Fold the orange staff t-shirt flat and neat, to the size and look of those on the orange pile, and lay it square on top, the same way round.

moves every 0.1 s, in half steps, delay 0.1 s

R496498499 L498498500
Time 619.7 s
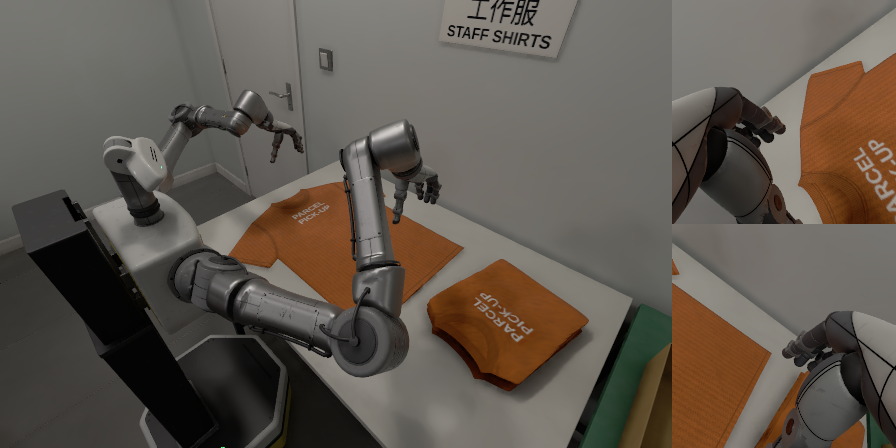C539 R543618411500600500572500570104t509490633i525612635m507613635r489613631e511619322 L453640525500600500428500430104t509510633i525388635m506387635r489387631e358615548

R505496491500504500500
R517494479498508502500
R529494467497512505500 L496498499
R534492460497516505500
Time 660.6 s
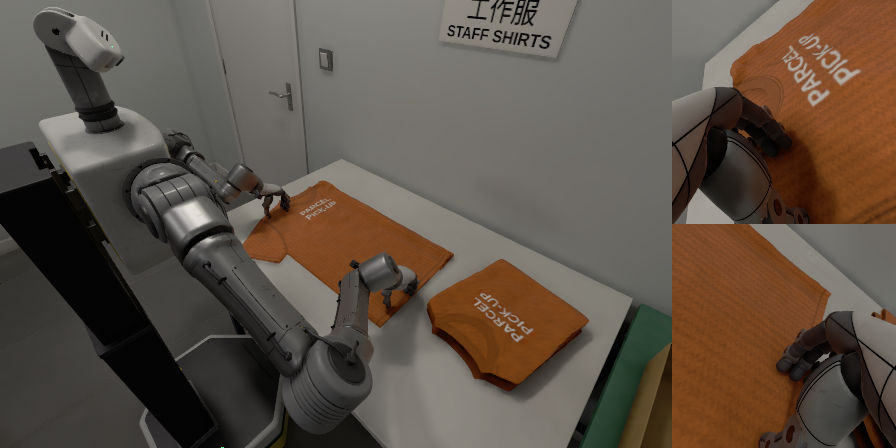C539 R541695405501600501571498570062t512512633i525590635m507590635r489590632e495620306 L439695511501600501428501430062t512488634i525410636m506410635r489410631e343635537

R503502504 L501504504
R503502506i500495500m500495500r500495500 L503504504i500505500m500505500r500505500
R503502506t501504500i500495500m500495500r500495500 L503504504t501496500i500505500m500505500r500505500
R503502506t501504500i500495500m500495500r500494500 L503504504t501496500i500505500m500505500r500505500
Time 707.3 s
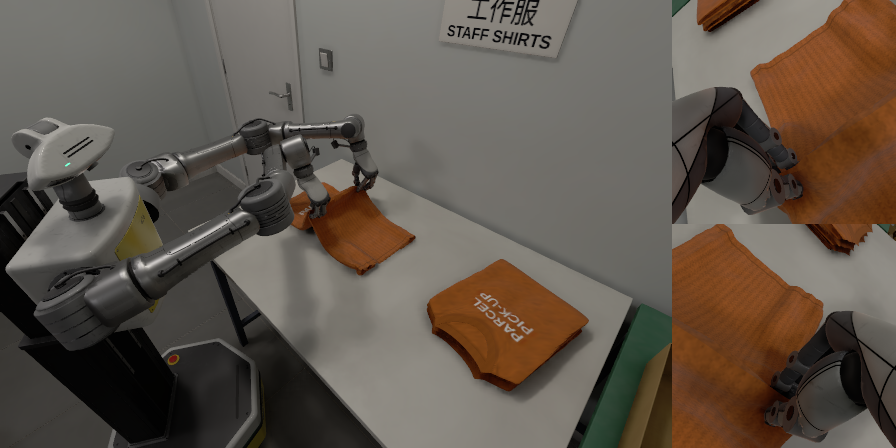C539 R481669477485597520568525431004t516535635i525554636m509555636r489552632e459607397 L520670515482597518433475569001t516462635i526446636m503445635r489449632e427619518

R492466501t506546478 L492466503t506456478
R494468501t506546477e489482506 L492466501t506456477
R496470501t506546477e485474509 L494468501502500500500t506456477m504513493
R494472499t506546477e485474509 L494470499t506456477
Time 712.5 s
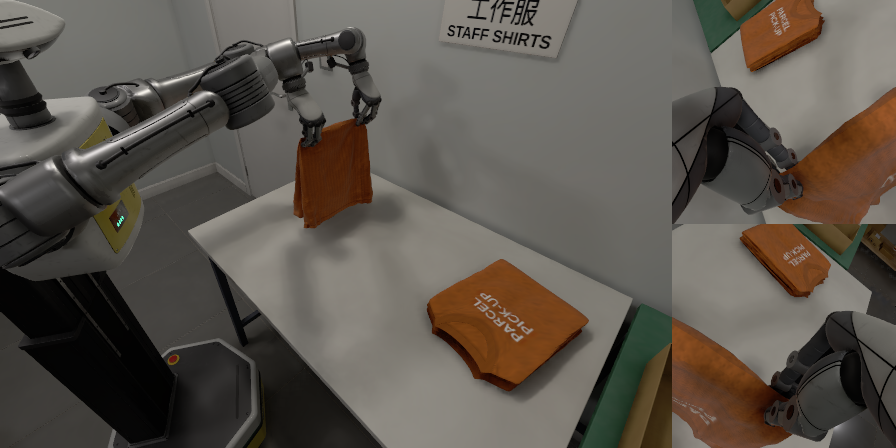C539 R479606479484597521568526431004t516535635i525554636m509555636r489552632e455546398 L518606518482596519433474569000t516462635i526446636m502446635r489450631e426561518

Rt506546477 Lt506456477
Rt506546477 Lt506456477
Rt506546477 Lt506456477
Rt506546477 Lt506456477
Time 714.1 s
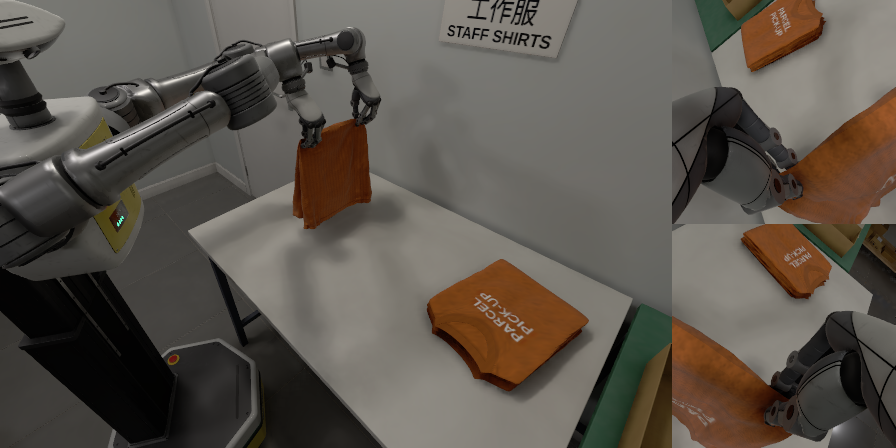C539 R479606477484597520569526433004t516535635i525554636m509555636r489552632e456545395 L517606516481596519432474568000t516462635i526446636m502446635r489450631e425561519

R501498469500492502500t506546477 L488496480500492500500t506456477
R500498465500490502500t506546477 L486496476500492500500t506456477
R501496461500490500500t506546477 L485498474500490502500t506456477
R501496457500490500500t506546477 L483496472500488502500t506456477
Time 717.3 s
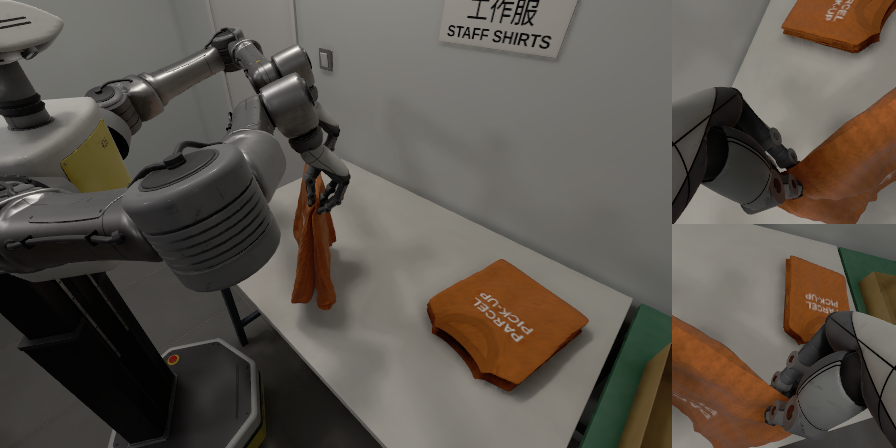C539 R490605397470595498595530509003t516536635i525554636m509555636r489552632e470544306 L484605451470595497405470491000t516462635i526446636m502446635r489450631e420551522

R503498471500490500500t506545477e487500474 L482498469500490502500t506456477
R502496473500490500500t506545477 L485498470500490502500t506456477
R502496477500490502500t506545478 L485498474500492500500t506456477
R501498480500492502500t506545478 L486496478500492500500t506456477
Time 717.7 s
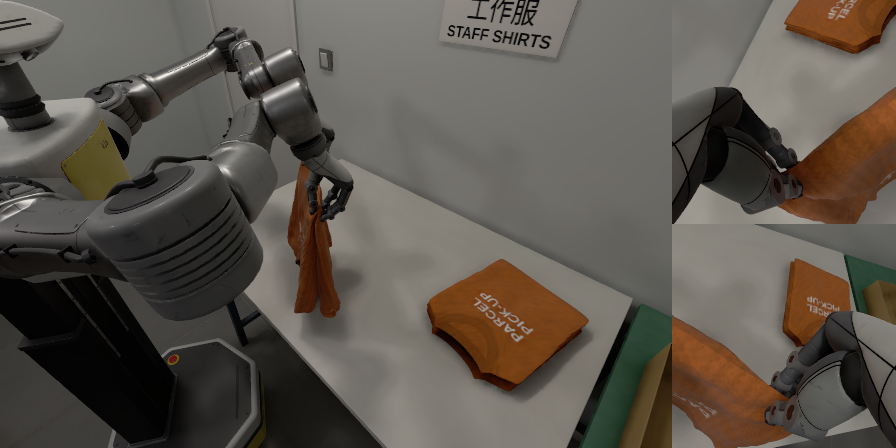C539 R491605391470595495594530516003t516536635i525554636m509555636r489552632e467544300 L481605444470595495406469484000t516462635i526446636m502446635r489450631e423551519

R499500484500494500500t506545478 L489498482500494500500t506456477
R500498486500496500500t506545477 L489498484500494500500t506457477
R500498490500496500500t506545477 L492498487t506457477
Rt506545478 Lt506457477
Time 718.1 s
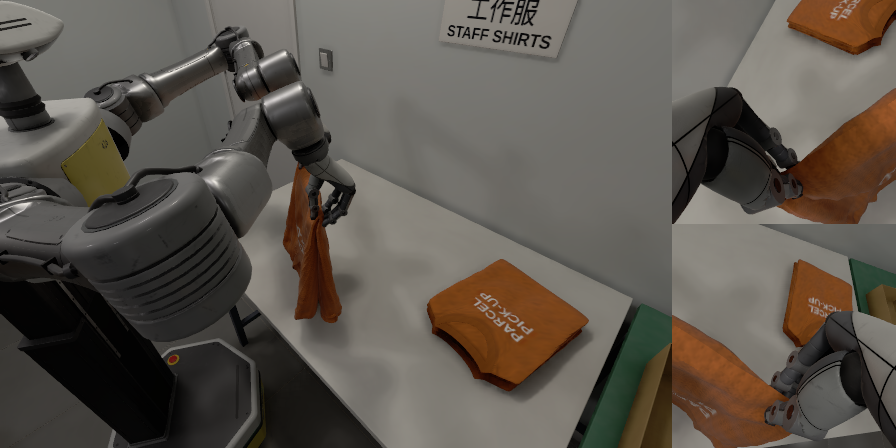C539 R491605387470595494593531520003t516536635i525554636m509555636r489552632e465545296 L479605440470595494407470480000t516462635i526446636m502446635r489450631e425550516

R498498498t506545478 Lt506457478
Rt506545478 Lt506457478
Rt506545477 L496498501t506457478
Rt506545477 Lt506457478
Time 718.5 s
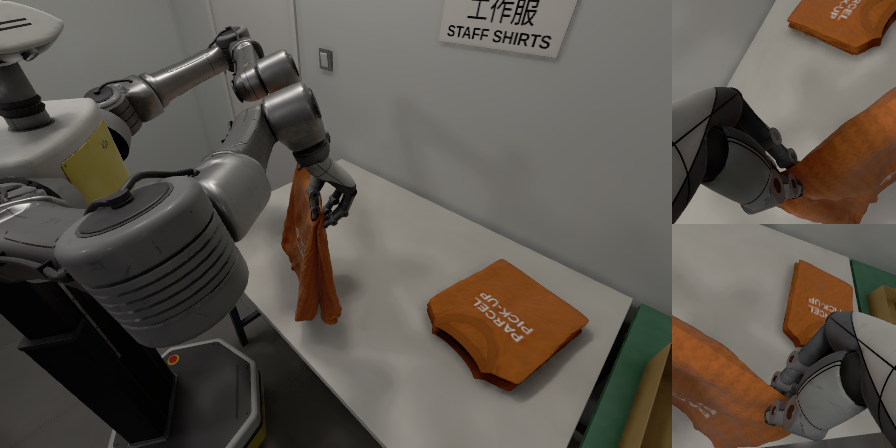C539 R492605386470595494593531521003t516536635i525554636m509555636r489552632e465545295 L479605439470595494407470479000t516462635i526446636m502446635r489450631e425550516

Rt506545478 Lt506457477
R496498501t506545478 Lt506457477
R494496503t506545478 L498498502t506457478
Rt506545477 Lt506457478
Rt506545477 Lt506457478
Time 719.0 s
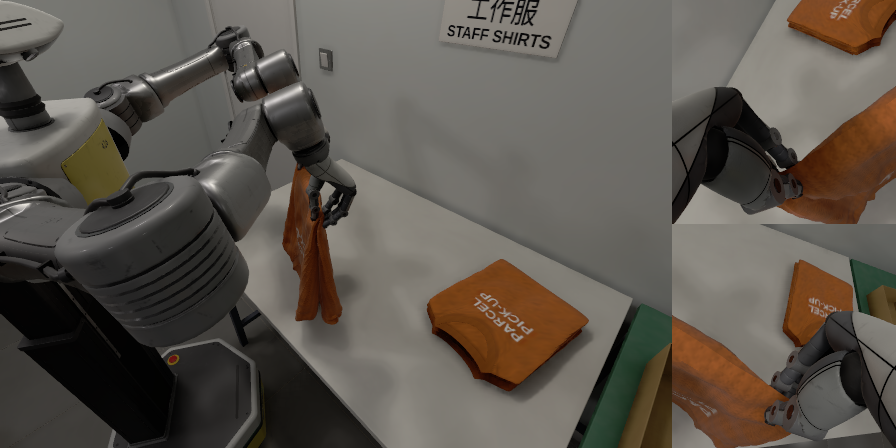C539 R491605386470595494593531521003t516536635i525554636m509555636r489552632e465545295 L479605439470595494407469479000t516462635i526446636m502446635r489450631e425550516

Rt506545478 L496498501t506457478
Rt506545478 Lt506457477
Rt506545478 Lt506457477
Rt506545477 Lt506457478
Rt506545477 Lt506457478
Rt506545478 Lt506457478
Rt506545478 Lt506457478
Rt506545478 Lt506457477
Rt506545477 Lt506457477
Rt506545477 Lt506457478
Rt506545478 Lt506457478
Rt506545478 Lt506457478
Rt506545478 Lt506457477
Rt506545477 Lt506457477
Rt506545477 Lt506457478 B500498501
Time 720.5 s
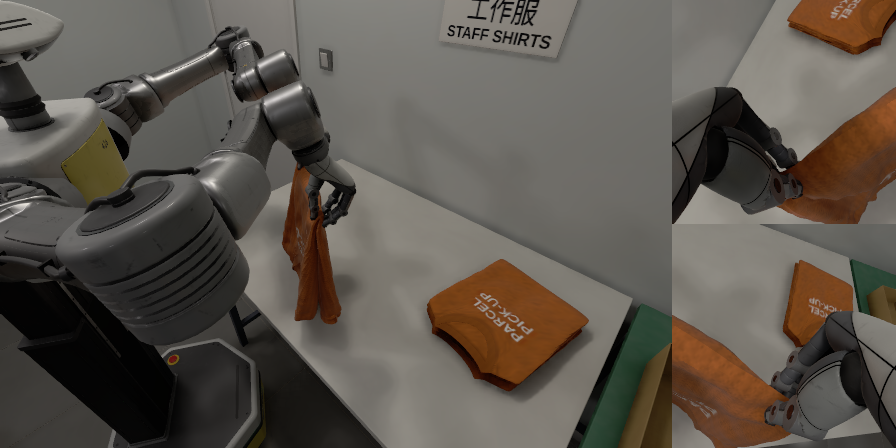C539 R491605386470595494593531521003t516536635i525554636m509555636r489552632e465545295 L479605440470595494407469479000t516462635i526446636m502446635r489450631e425550516

Rt506545478 Lt506457478 B502493502
Rt506545478 Lt506457478 B504485505
Rt506545478 Lt506457478 B507477508
Rt506545477 Lt506457477 B509469511
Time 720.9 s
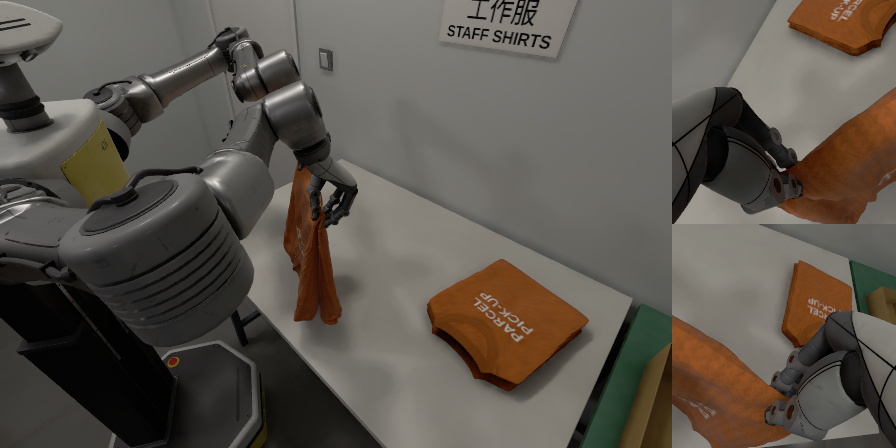C539 R493605385470595493592531522003t516536635i525554636m509555636r489552632e467545294 L480605438470595493407470478000t516462635i526446636m502446635r489450631e426550514

Rt506545477 Lt506457477 B511462513
Rt506545478 Lt506457478 B513455516
Rt506545478 Lt506457478 B515449518
Rt506545478 Lt506457478 B517443520
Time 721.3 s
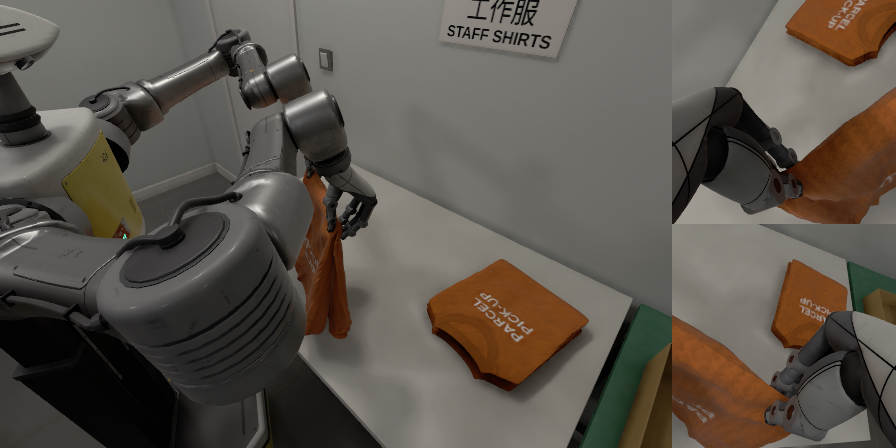C539 R502605375470595492591531526003t516536635i525554636m509555636r489552631e478545284 L487605428471595492408470475000t516462635i526446636m502446635r489450631e429550503

R499500496t506545478 Lt506457478 B519439522
Rt506545478 Lt506457478 B520435523
Rt506545478 Lt506457478 B521432524
Rt506545478 Lt506457478 B521430525
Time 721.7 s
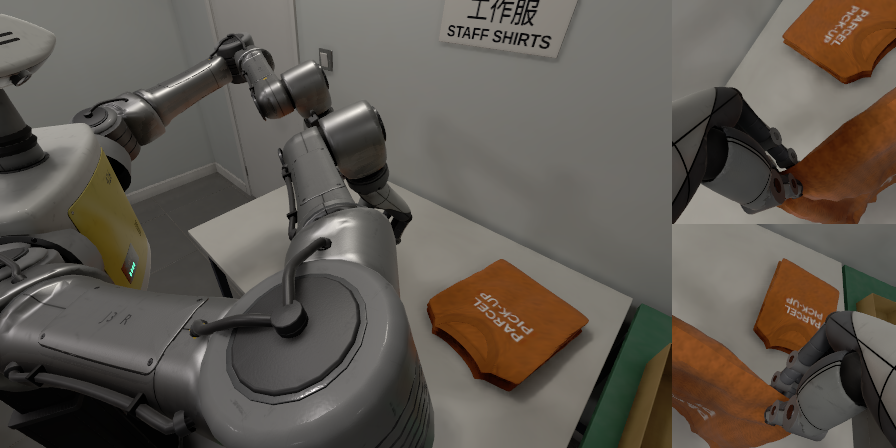C539 R516605362471595490590531532003t516536635i525554636m509555636r489552631e497545270 L498605414471595490410469469000t516462635i526446636m502446635r489450631e435550486

Rt506545478 Lt506457478 B522428526
Rt506545478 Lt506457478 B522428525
Rt506545478 Lt506457478 B522429525
Rt506545478 Lt506457478 B521430525
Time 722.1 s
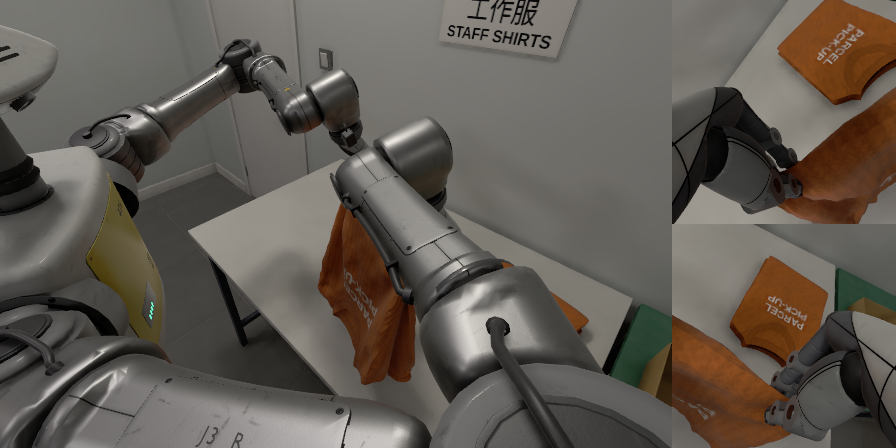C539 R533605347471595488587531538003t516536635i525554636m509555636r489552631e521545255 L511605397472595488413470462000t516462635i526446636m502446635r489450631e443550465

Rt506545478 Lt506457478 B520433524
Rt506545478 Lt506457478 B519436522
Rt506545478 Lt506457478 B518441521
Rt506545478 Lt506457478 B516445520
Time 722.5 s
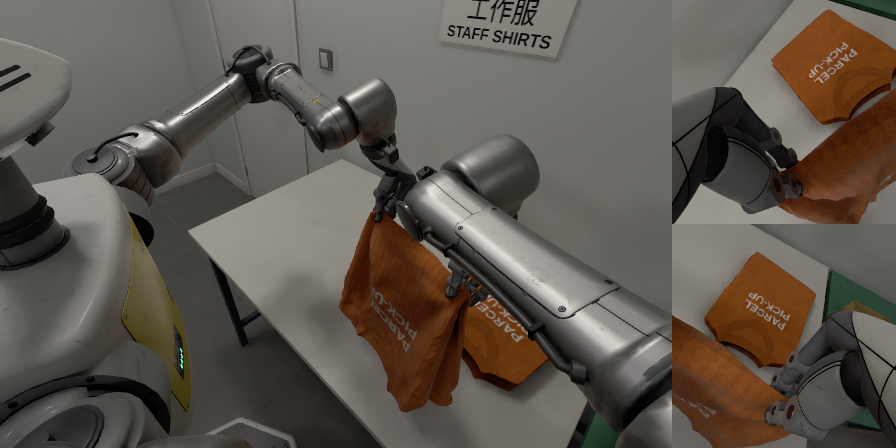C539 R550605335472595486584531544003t516536635i525554636m509556636r489552631e545545242 L525605384473595486415469457000t516462635i526446636m502446635r489450631e452550447

Rt506545478 Lt506457478 B514451517
Rt506545478 Lt506457478 B513457515
Rt506545478 Lt506457478 B511465512
Rt506545478 Lt506457478 B508472510
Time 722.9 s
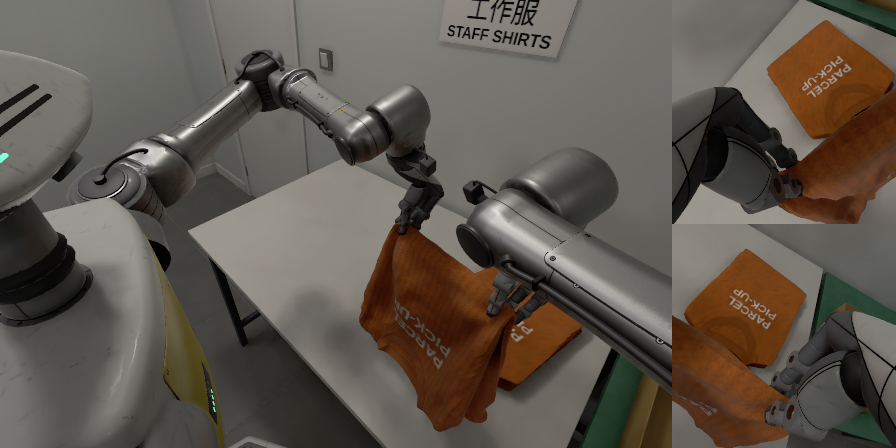C539 R563605327473595485582531548003t516536635i525554636m509556636r489552631e563545234 L535605374473595485417469452000t516461635i526446636m502446635r489450631e460550433

Rt506545478 Lt506457478 B505480507
Rt506545478 Lt506457478 B503488505
Rt506545478 Lt506457477
Rt506545478 Lt506457477
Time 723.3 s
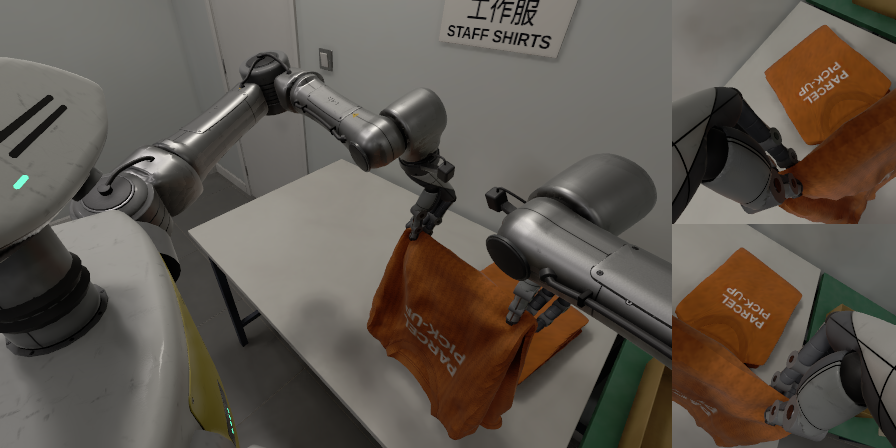C539 R568605324473595485581531549003t516536635i525554636m509556636r489552631e571545230 L539605371474595485418469451000t517461635i526446636m502446635r489450631e463550428

Rt506545478 Lt506457478
R498498500t506545478 Lt506457478
Rt506545478 Lt506457478
Rt506545478 Lt506457477
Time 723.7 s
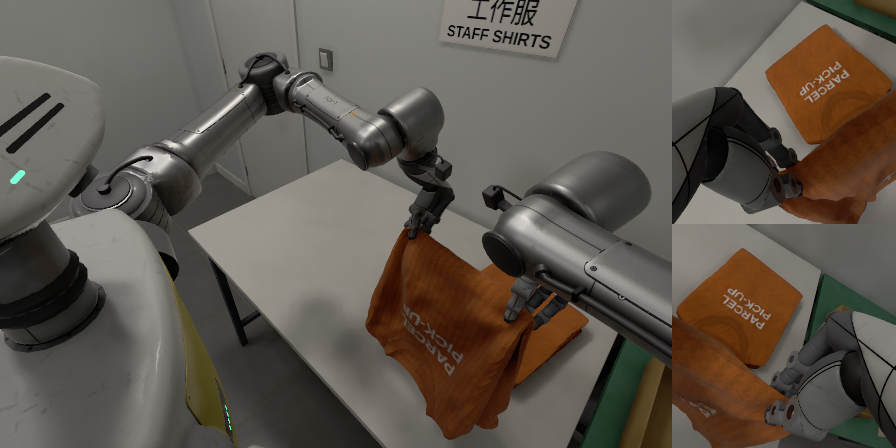C539 R567605325473595484581531549003t516536635i525554636m509556636r489552631e571545230 L539605372474595484418469451000t517461635i526446636m502446635r489450631e463550427

Rt506545478 Lt506457477
Rt506545478 Lt506457478
Rt506545478 Lt506457478
Rt506545478 Lt506457478
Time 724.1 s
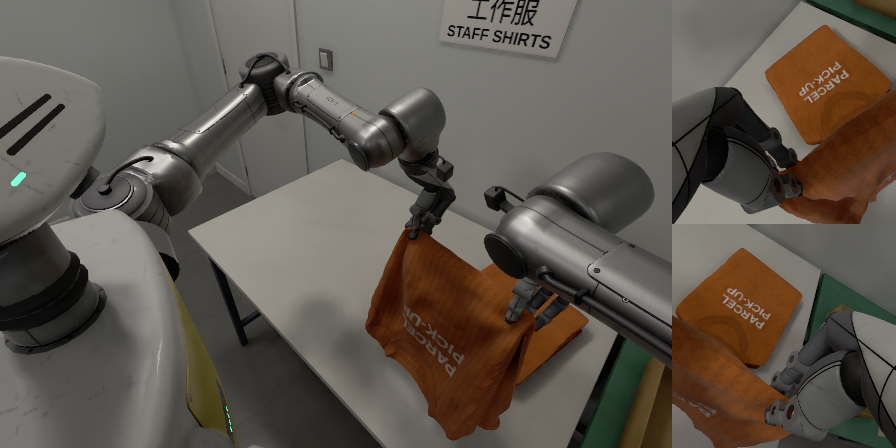C539 R567605325473595484581531549003t516536635i525554636m509556636r489552631e571545230 L539605372474595484418469451000t517461635i526446636m502446635r489450631e464550427

Rt506545478 Lt506457477
Rt506545478 Lt506457477
Rt506545478 Lt506457478
Rt506545478 Lt506457478
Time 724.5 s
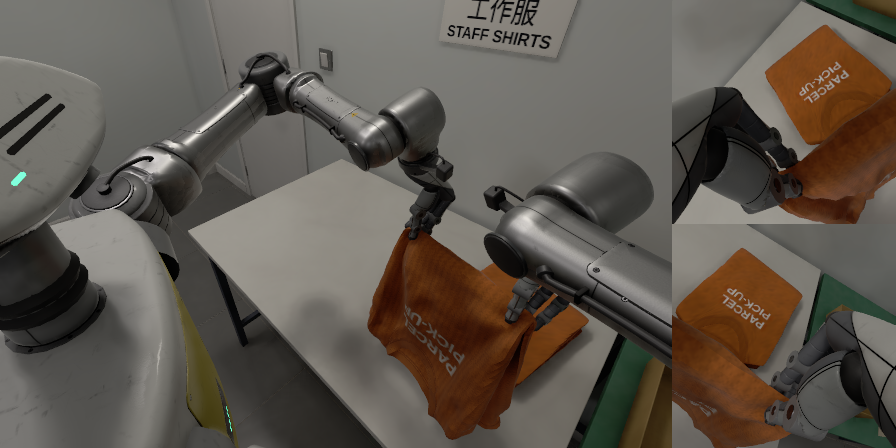C539 R567605325473595484581531549003t516536635i525554636m509556636r489552631e571545230 L539605372474595484418469451000t517461635i526446636m502446635r489450631e463550427

Rt506545478 Lt506457478
Rt506545478 Lt506457477
Rt506545478 Lt506457477
Rt506545478 Lt506457478
Rt506545478 Lt506457478
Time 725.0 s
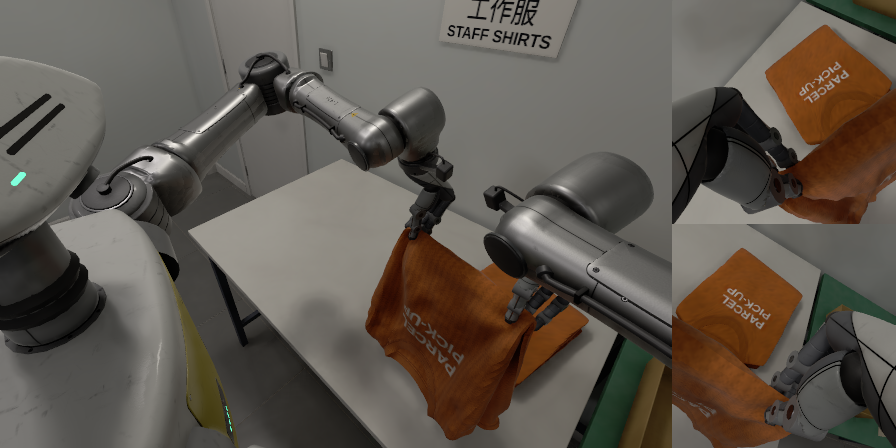C539 R567605325473595484581531549003t516536635i525554636m509556636r489552631e571545230 L539605372474595484418469451000t517461635i526446636m502446635r489450631e463550427

Rt506545478 Lt506457478
Rt506545478 Lt506457477
Rt506545478 Lt506457477
Rt506545478 Lt506457478
Rt506545478 Lt506457478
Rt506545478 Lt506457478
Rt506545478 Lt506457477
Rt506545478 Lt506457477
Rt506545478 Lt506457478
Rt506545478 Lt506457478
Rt506545478 Lt506457478
Rt506545478 Lt506457477
Rt506545478 Lt506457477
Rt506545478 Lt506457478
Rt506545478 Lt506457478
Rt506545478 Lt506457478
Rt506545478 Lt506457477
Rt506545478 Lt506457477
Rt506545478 Lt506457478
Rt506545478 Lt506457478
Rt506545478 Lt506457478
Rt506545478 Lt506457477
Rt506545478 Lt506457477
Rt506545478 Lt506457478
Rt506545478 Lt506457478
Rt506545478 Lt506457478
Rt506545478 Lt506457477
Rt506545478 Lt506457477
Rt506545478 Lt506457478
Rt506545478 Lt506457478
Rt506545478 Lt506457478
Rt506545478 Lt506457477
Rt506545478 Lt506457477
Rt506545478 Lt506457478
R498502498t506545478 L498502498t506457478
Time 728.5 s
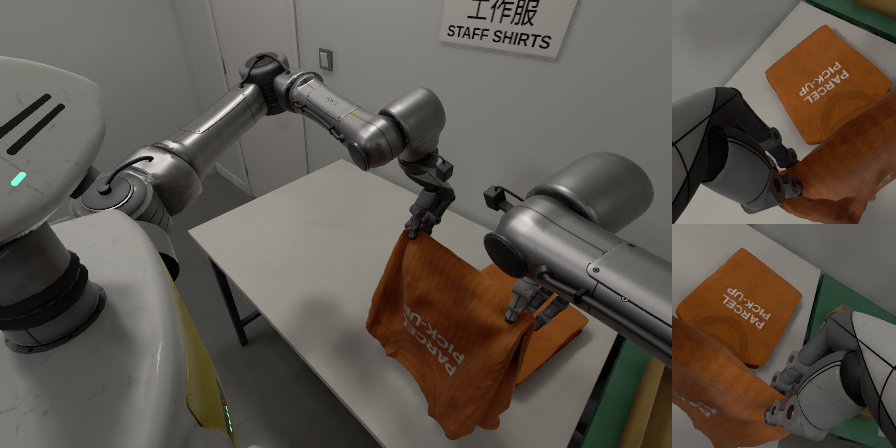C539 R567605325473595484581531549003t516536635i525554636m509556636r489552631e571545230 L539605372474595484418469451000t517461635i526446636m502446635r489450631e463550427

R498512498t506545478e501518504 L498512498t506457478e504518499
R498530498t506545478e501536504 L498530498t506457477e502536500
R498544500t506545478e501550504 L498546500t506457477e502550500
R498550500t506545478e503552504 L498550500t506457478e502552500
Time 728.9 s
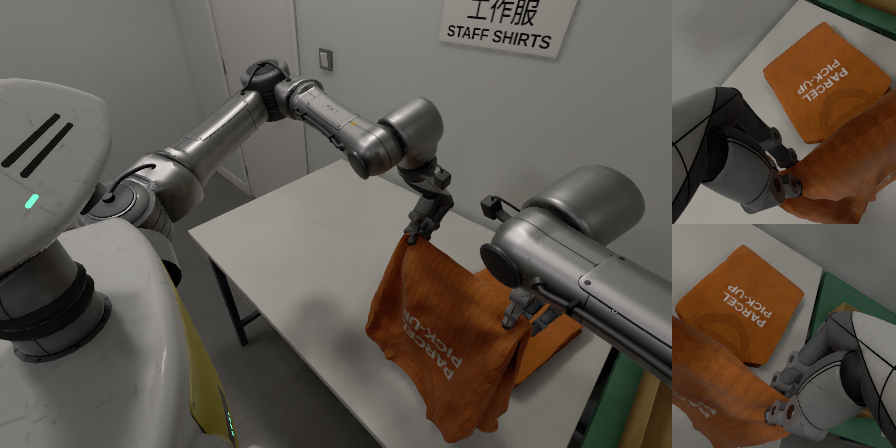C539 R567610325473595484581531549003t516536635i525554636m509556636r489552631e571548230 L539610371474595484418469451000t517461635i526446636m502446635r489450631e464553427

R498548500t506545478e503550504 L498548500t506457478e502550500
R496540499t506545478e501546504 L496538499t506457478e502546500
R496522499t506545478e501532504 L496522499t506457477e502532500
Rt506545478 Lt506457477
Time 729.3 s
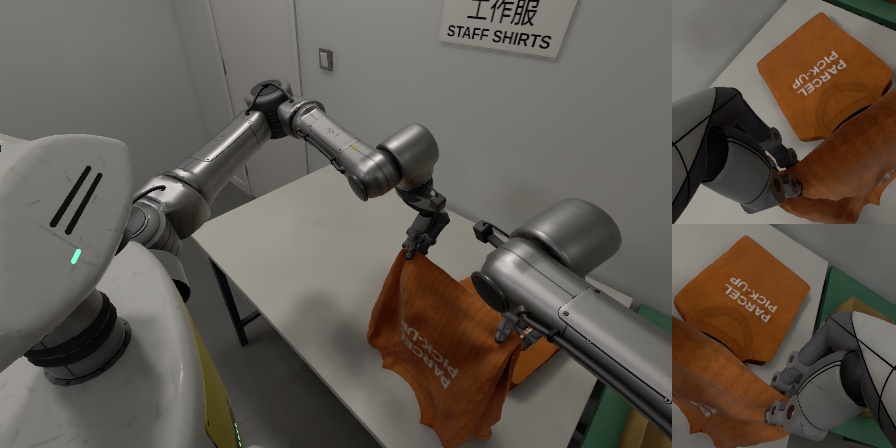C539 R567619325473595484581531549003t516536635i525554636m509556636r489552631e571558230 L539619372474595484418469451000t517461635i526446636m502446635r489450631e464563427

Rt506545478 Lt506457478
Rt506545478 Lt506457478
Rt506545478 Lt506457478
Rt506545478 Lt506457477
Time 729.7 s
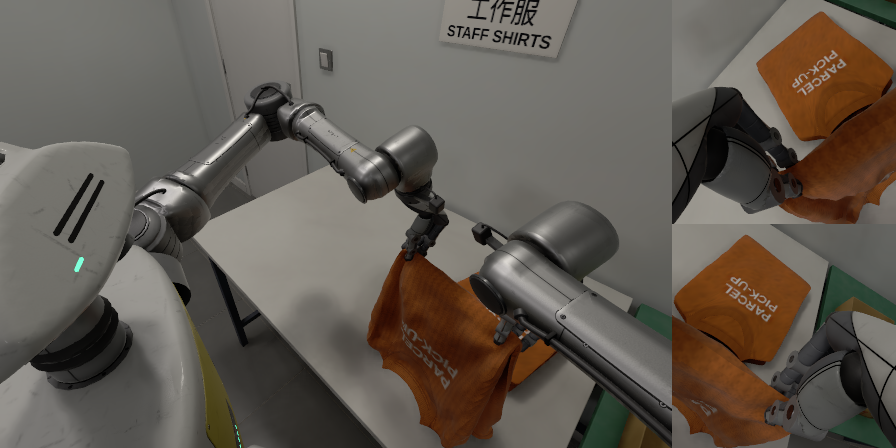C539 R567619325473595484581531549003t516536635i525554636m509556636r489552631e571559230 L539619372474595484418470451000t517461635i526446636m502446635r489450631e463564427

Rt506545478 Lt506457477 B502500500
Rt506545478 Lt506457478 B509500500
Rt506545478 Lt506457478 B520500500
Rt506545478 Lt506457478 B530500500
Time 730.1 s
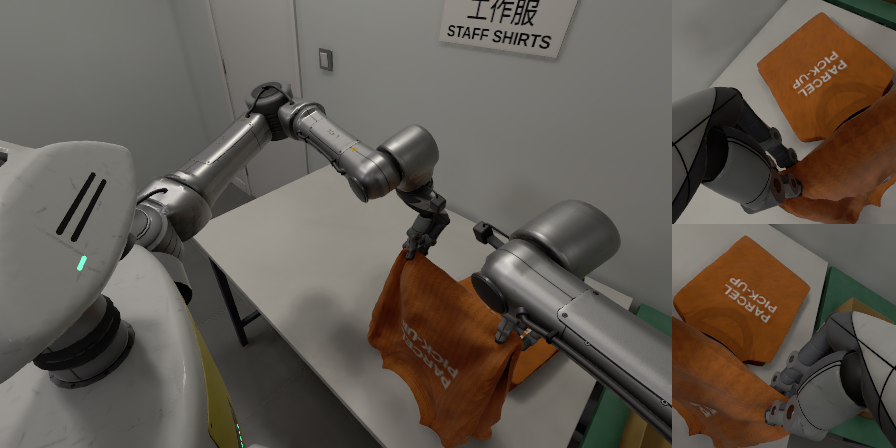C539 R568619326473595485581531549003t516536635i525554636m509556636r489552631e572559231 L540619372474595485418470451000t517461635i526446636m502446635r489450631e465564428

Rt506545478 Lt506457477 B538500500
Rt506545478 Lt506457477 B544500500
Rt506545478 Lt506457478 B549500500
Rt506545478 Lt506457478 B550500500
